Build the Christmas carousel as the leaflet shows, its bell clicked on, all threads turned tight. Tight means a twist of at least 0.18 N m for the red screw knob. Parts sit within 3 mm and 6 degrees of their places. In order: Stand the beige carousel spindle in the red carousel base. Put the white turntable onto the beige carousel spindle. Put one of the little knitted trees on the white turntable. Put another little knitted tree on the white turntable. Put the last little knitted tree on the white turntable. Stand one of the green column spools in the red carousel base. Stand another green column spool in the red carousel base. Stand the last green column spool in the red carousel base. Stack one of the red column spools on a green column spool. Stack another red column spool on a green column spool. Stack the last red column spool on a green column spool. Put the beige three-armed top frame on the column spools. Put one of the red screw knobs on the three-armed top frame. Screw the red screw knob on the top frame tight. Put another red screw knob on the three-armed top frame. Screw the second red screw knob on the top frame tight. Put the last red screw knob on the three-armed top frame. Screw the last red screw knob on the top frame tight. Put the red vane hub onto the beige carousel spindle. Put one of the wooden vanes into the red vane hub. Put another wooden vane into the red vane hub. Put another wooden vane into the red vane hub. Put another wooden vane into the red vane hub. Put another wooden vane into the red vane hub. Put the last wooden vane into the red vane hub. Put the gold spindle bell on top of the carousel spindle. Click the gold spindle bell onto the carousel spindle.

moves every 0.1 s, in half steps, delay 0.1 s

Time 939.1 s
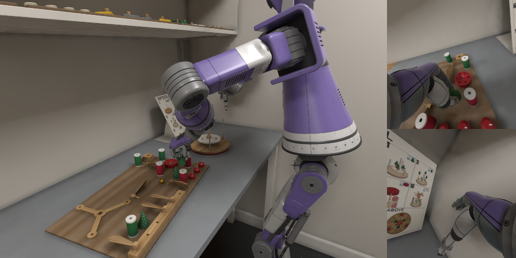C519 R544580606495591542488458590096t515488623i521606624m504606625r487607622e599492575 L481602464503598520599500485010t515471625i515438625m506456567r490459559e493517386

L511412519e495464492
L521416543500502500500e485472521
L526428564500502500500m500500497r500499498e475480552
L533446582e469490580
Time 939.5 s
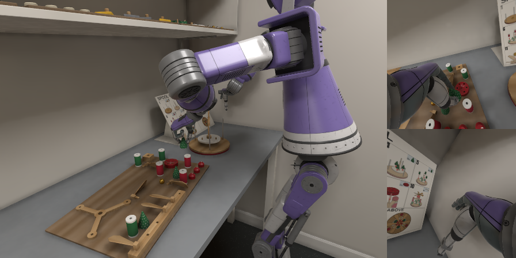C519 R544580606495591542488458590096t515488623i521606624m504606625r487607622e599492575 L485584473503598521599500484010t515471624i515438625m507456565r490458557e490511390

L536462594500504500500e472498598
L538478600e477506612
L538492600500502500500e487512615
L538504600500502500500e497518612
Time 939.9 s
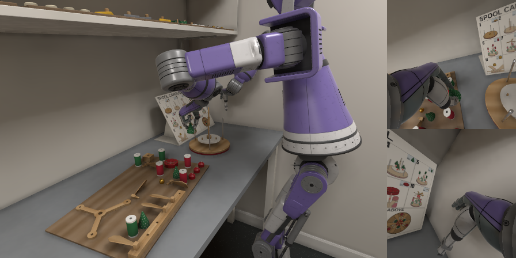C519 R544580606495591542488458590096t515488623i521606624m504606625r487607622e599492575 L493579494504598520598500482010t515471624i515438625m507456563r490458556e485512413

L537512602500504500500e507520612
L536528598e517528605
L536536594e526532597
L531550584502502500500e531536582
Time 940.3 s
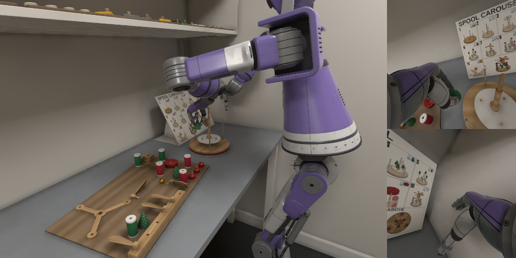C519 R544580606495591542488458590096t515488623i521606624m504606625r487607622e599492575 L501584516505598520598500480010t515471624i515438625m507456563r490458556e489518437

L525564571e534542568
L517566547e531542546
L508558526502502500500e524534525
L503536508
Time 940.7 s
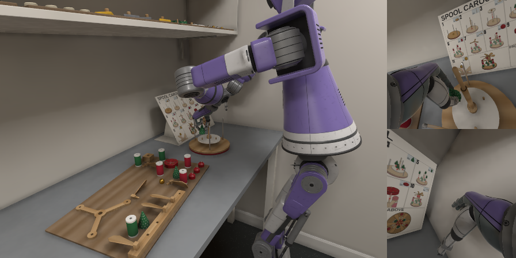C519 R544580606495591542488458590096t515488623i521606624m504606625r487607622e599492575 L505597527505598520598499479010t515471624i515438625m507456563r490458556e495526448

hold
hold
hold
L498502500
L498504498500502500500
